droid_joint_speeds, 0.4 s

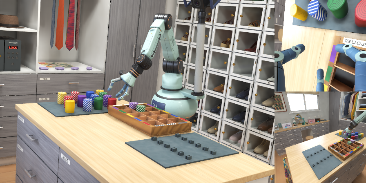R joints -29 27 107 -67 34 -73, 549 171 140, 55 -24 -80, -74 31 -60, 76, tips 0 -46 147, 40 23 146, -40 23 147. Torso joints 299. Base. Camera 1680 1921 601, -58 -79 -20, -81 57 10

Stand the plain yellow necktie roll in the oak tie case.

[0.46, 0.26, -0.64, 0.86, -0.16, -1.35, 0.46, 0.000, 0.000, 0.000, 0.000, 0.000, 0.000, 0.000, 0.000, 0.000, 0.000, 0.000, 0.000, 0.000]
